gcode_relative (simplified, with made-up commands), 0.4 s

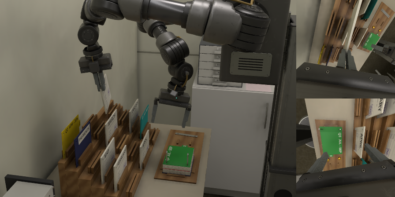R 316 -6 192, 17 12 -98, 95 25 20, 110. L 560 52 334, -14 -9 -99, -97 -19 16, 4. Base. Camera 101 1290 830, 21 -90 -38, -98 -22 0

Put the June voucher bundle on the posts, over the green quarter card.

T1 G91 G1 X36.6 Y-11.2 Z41.9 A3.6 B-9.5 C10.5 S110.0
T2 G91 G1 X-31.6 Y2.2 Z-9.6 A-4.0 B10.4 C10.8 S0.0
